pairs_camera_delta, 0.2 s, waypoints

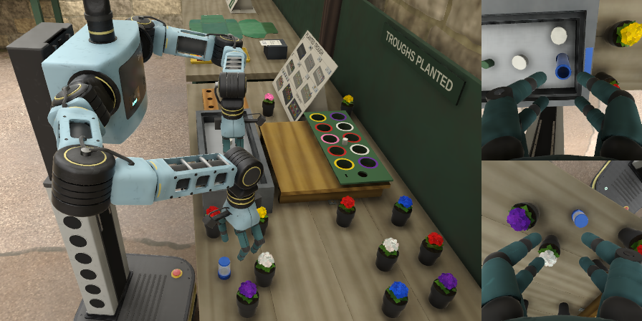R -3 192 949, -2 80 59, -57 -50 65, 48, tips 19 -33 131, 19 32 131, -19 32 131, -19 -32 131. L -24 -16 1179, -1 81 58, 9 58 -81, 36, tips 19 26 131, 19 -26 131, -19 -26 131, -19 26 131. Base. Camera 862, 2 -81 -59

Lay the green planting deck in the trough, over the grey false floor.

R: position x=+2 y=-4 z=+4 rotation rx=-0.3 ry=-0.1 rz=+0.1 grip=+1 thumb thumb_x=+0 thumb_y=+0 thumb_z=+0 index index_x=+0 index_y=+1 index_z=+1 middle middle_x=+0 middle_y=+1 middle_z=+1 ring ring_x=+0 ring_y=-1 ring_z=+1 | L: position x=+2 y=-3 z=+5 rotation rx=+0.0 ry=-0.3 rz=+0.5 grip=+1 thumb thumb_x=+0 thumb_y=+0 thumb_z=+0 index index_x=+0 index_y=+0 index_z=+0 middle middle_x=+0 middle_y=+0 middle_z=+0 ring ring_x=+0 ring_y=+0 ring_z=+0 | base forward=+17 left=+42 turn_left=-4.4
